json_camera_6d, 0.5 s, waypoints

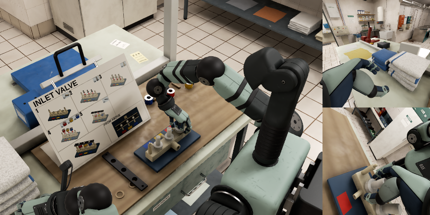R 72 79 1363, -1 73 68, 91 29 -30, 43, tips 12 12 104, 20 67 105, 5 67 106, -8 34 56. L -324 244 900, -32 10 94, 89 -31 34, 44, tips 13 -11 104, 19 -67 105, 5 -68 105, -8 -33 56. Camera 1060, 0 -73 -68
{"right": {"position": [0.072, 0.079, 1.363], "rotation": [0.423, -0.613, 0.667, 0.906, 0.294, -0.305], "gripper": 0.043, "thumb": [0.012, 0.012, 0.104], "index": [0.020, 0.067, 0.105], "middle": [0.005, 0.067, 0.106], "ring": [-0.008, 0.034, 0.056]}, "left": {"position": [-0.324, 0.244, 0.900], "rotation": [-0.323, -0.946, -0.011, 0.890, -0.307, 0.336], "gripper": 0.044, "thumb": [0.013, -0.011, 0.104], "index": [0.019, -0.067, 0.105], "middle": [0.005, -0.068, 0.105], "ring": [-0.008, -0.033, 0.056]}}

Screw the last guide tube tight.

{"right": {"position": [0.072, 0.078, 1.363], "rotation": [0.458, -0.602, 0.654, 0.889, 0.315, -0.332], "gripper": 0.015, "thumb": [0.012, 0.020, 0.104], "index": [0.020, 0.056, 0.105], "middle": [0.005, 0.056, 0.106], "ring": [-0.008, 0.034, 0.055]}, "left": {"position": [-0.324, 0.244, 0.900], "rotation": [-0.323, -0.946, -0.011, 0.890, -0.307, 0.336], "gripper": 0.044, "thumb": [0.013, -0.010, 0.104], "index": [0.019, -0.067, 0.105], "middle": [0.005, -0.068, 0.105], "ring": [-0.008, -0.033, 0.056]}}
